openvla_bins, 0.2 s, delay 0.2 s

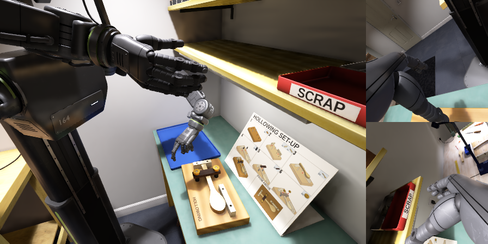R 8 -104 297, 93 -10 35, 32 69 -66, 81, tips 13 -10 103, 18 89 104, 3 90 105, -11 90 102, -24 88 86. L 0 131 778, -1 91 41, 78 -25 58, 81, tips 13 10 103, 20 -88 105, 5 -89 105, -9 -34 56, -18 -33 50. Base. Camera 703, -8 -87 -49

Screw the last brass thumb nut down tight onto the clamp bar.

128 128 128 128 128 128 255 128 128 128 128 128 128 128 128 128 128 128 128 128 128 128 109 127 125 124 126 132 255 128 128 128 128 128 128 128 128 128 128 128 128 128 128 128 128 128 128
